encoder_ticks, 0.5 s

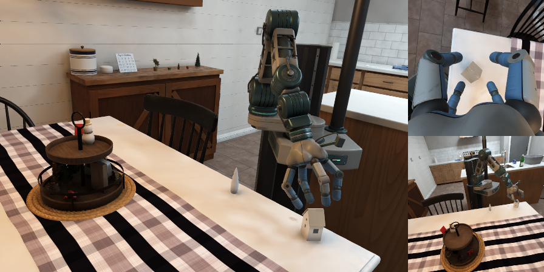R joints 96 -98 20 124 -15 9 91, 478 -61 118, 44 28 -85, 19 -96 -21, 84, tips 0 -51 158, 52 0 157, 0 52 157, -52 0 157. Torso joints 560. Camera 1236 -349 544, -94 -3 -34, -5 100 6
3137,933,2270,3454,1875,2148,3079,84,0,-51,158,52,0,157,0,52,157,-52,0,157,560

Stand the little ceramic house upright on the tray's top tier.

3134,937,2384,3462,1879,2029,3050,80,0,-50,158,50,0,157,0,50,157,-50,0,157,562
